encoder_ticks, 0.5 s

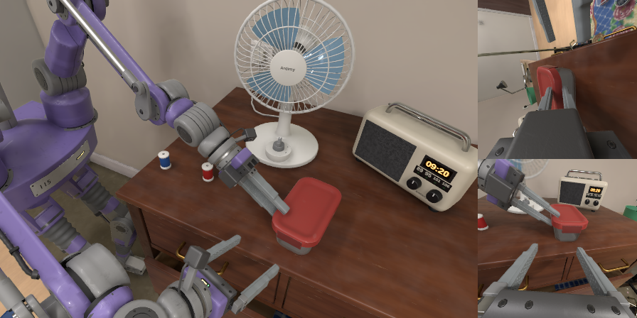R joints 19 56 108 74 82 84, 687 -196 897, 39 86 -34, 91 -41 0, 80. L joints -21 37 112 -15 25 -76, 711 -95 922, 81 -23 -54, -52 15 -84, 19. Torso joints 269. Camera 747 -486 1375, -23 73 -64, 95 31 2
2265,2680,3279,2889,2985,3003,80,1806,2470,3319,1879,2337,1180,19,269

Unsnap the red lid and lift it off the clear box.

2265,2680,3278,2888,2985,3003,80,1842,2422,3354,2164,2342,853,0,269
